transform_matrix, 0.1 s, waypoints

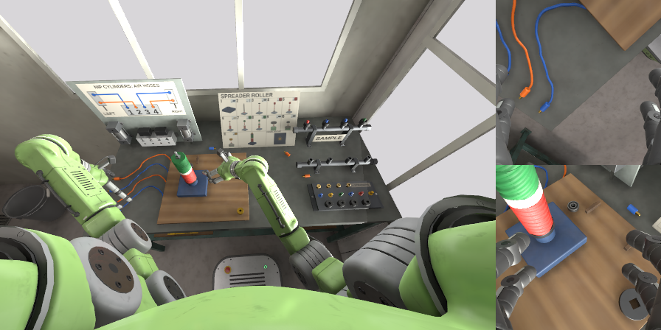R 504 105 187, 49 59 -64, 77 -64 -1, 90, tips 19 -53 146, 18 53 147, -18 53 147, -18 -53 147. L 406 472 222, 4 -5 -100, -75 -66 0, 126, tips 18 74 147, 18 -74 147, -18 -74 147, -18 74 147. Base. Camera 101 -3 834, 53 -4 -85, -7 -100 0
right matrix: 0.415 0.769 0.486 0.504 0.491 -0.639 0.592 0.105 0.766 -0.007 -0.643 0.187; gripper: 0.090; thumb: 0.019 -0.053 0.146; index: 0.018 0.053 0.147; middle: -0.018 0.053 0.147; ring: -0.018 -0.053 0.147
left matrix: 0.657 -0.753 0.042 0.406 -0.751 -0.658 -0.047 0.472 0.063 0.000 -0.998 0.222; gripper: 0.126; thumb: 0.018 0.074 0.147; index: 0.018 -0.074 0.147; middle: -0.018 -0.074 0.147; ring: -0.018 0.074 0.147
base: 0.000 0.000 0.000

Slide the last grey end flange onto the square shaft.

right matrix: 0.359 0.770 0.528 0.534 0.435 -0.638 0.635 0.054 0.826 0.001 -0.564 0.137; gripper: 0.089; middle: -0.018 0.054 0.147
left matrix: 0.657 -0.753 0.041 0.406 -0.751 -0.658 -0.047 0.471 0.062 0.000 -0.998 0.222
